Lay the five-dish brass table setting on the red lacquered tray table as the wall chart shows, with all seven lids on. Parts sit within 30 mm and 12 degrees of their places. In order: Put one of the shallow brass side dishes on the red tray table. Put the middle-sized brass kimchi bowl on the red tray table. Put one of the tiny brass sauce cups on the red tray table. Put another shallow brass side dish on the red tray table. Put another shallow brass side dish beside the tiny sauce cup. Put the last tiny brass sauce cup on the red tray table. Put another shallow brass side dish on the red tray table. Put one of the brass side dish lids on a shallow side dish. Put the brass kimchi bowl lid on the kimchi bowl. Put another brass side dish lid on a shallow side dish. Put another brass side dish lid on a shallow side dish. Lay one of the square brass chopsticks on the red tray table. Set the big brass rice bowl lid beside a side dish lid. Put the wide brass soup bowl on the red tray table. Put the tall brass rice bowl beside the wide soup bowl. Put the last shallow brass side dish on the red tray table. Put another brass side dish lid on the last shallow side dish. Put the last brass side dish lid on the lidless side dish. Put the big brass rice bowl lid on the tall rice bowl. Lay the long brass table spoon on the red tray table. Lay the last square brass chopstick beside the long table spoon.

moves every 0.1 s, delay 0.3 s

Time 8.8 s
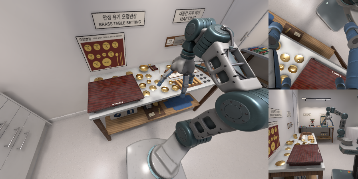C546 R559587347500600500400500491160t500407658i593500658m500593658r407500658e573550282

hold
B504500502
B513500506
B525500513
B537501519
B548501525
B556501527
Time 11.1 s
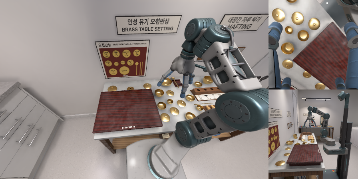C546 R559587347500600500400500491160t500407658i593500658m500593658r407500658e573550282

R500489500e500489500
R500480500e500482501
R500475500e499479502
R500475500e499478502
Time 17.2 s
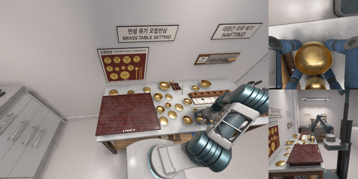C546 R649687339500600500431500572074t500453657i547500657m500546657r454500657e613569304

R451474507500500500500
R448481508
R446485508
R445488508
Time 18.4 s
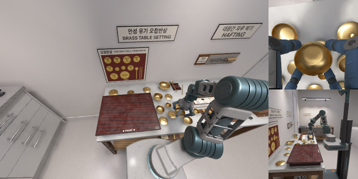C546 R590666348500600500430500572074t500453657i547500657m500546657r454500657e578551296

R444499508
R445499508
R444500508
R444501508
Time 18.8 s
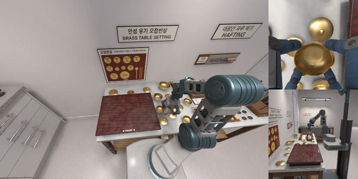C546 R567666351501600500430500571074t500453657i547500657m500546657r454500657e571551300

R445502508
R445502509
R444503509
R444503508500499501500
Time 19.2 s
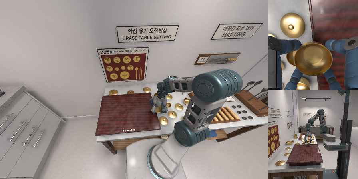C546 R543666354501600500430500571074t500453657i547500657m500546657r454500657e562551307

R445504508
R449505508
R454507507
R467508504
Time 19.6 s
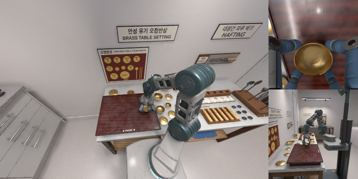C546 R520667358500600500429500571074t500453657i547500657m500546657r454500657e548553316

R484509502e489508508
R496508501t500504499i492500498m500492498r508500498
R500505500t500501500i499500500m500501500r499500500
Rt500498500i502500500m500502500r498500500
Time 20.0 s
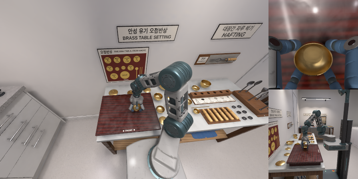C546 R503671360500600500429500571074t500453657i547500657m500546657r454500657e539556322

R500501500t500496500i504500500m500504500r496500500
Rt500492500i508500500m500508500r492500500
hold
hold
